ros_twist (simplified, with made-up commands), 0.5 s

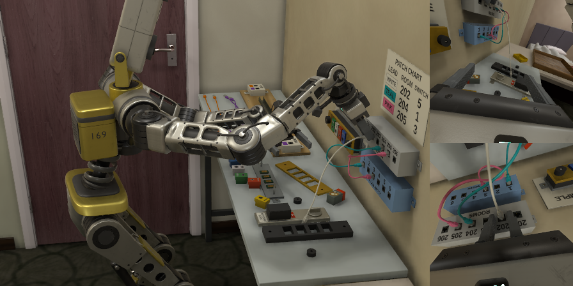R 605 -449 287, 54 -13 -83, 23 97 0, 26. L 504 -220 157, 10 -98 -15, -100 -10 0, 110. Base. Camera -308 -1661 939, 32 85 -42, 93 -36 0

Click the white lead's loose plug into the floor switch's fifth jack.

right_twist: {linear: {x: -0.081, y: 0.019, z: 0.048}, angular: {x: 0.00, y: 0.00, z: 0.00}}
right_gripper: {position: 0.026}
left_twist: {linear: {x: 0.000, y: 0.000, z: 0.000}, angular: {x: 0.00, y: 0.00, z: 0.00}}
left_gripper: {position: 0.110}
cmd_vel: {linear: {x: 0.000, y: 0.000}, angular: {z: 0.000}}
